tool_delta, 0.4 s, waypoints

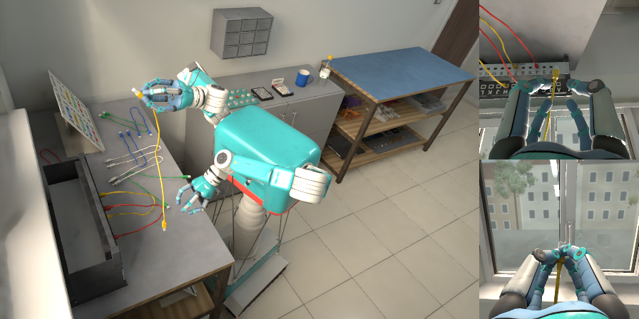R -167 476 755, -81 -28 -51, -55 68 49, 6, tips 0 -1 121, 7 0 123, 0 17 122, -13 0 122. L -54 918 774, -59 71 -38, 80 47 -37, 36, tips 0 25 123, 25 0 123, 0 -25 123, -25 0 123. Base. Camera 1164, 10 66 75, 99 -14 0

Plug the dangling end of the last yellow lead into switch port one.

R500501500500500500494t500516488i473500479m508469477r518510488 L529524555498499515499t500500500i500500500m500500500r500500500 B500500500
